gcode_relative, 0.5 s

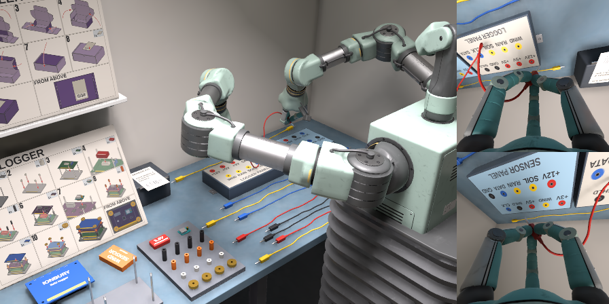R 611 -154 157, 39 -28 -88, 70 71 9, 7, tips 0 -10 143, 12 4 144, -11 4 143. L 615 164 159, 23 -12 -97, -24 95 -18, 3, tips 0 5 143, 11 -4 145, -11 -3 146. Base. Camera -471 1012 910, 67 -56 -49, -64 -77 0

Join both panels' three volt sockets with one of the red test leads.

T1 G91 G1 X20.8 Y31.1 Z-9.1 A22.9 B-14.1 C-26.3 S0.5
T2 G91 G1 X20.3 Y-60.7 Z-5.4 A-21.0 B-3.2 C12.5 S0.0
T2 M100 (index) 0.0 -1.3 0.1
